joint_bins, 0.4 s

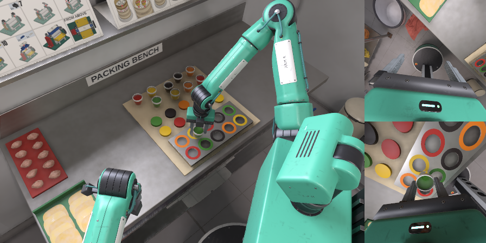R joints -32 131 9 132 -80 46 -51, 413 -345 102, 0 0 -100, -97 -24 0, 48. L joints 101 40 -84 116 -76 98 -102, 482 135 261, 0 0 -100, 0 -100 0, 110. Torso joints 640. Base. Camera 261 348 1083, 19 -57 -80, -94 -35 3

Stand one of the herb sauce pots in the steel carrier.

127 128 118 147 101 119 154 95 128 128 128 128 128 128 128 255 128 128 128 128
